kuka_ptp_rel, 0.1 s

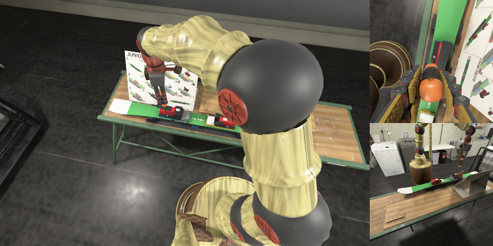R joints -40 8 25 87 0 61 -60, 469 367 266, 0 -1 -100, 98 18 -1, 31. Torso joints 254. Base. Camera 40 205 867, 46 6 -89, 14 -99 0

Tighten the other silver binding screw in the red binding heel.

PTP_REL {A1 -0.01, A2 0.09, A3 0.01, A4 -0.04, A5 -0.03, A6 -0.02, A7 -1.50}
GRIP(21.7)
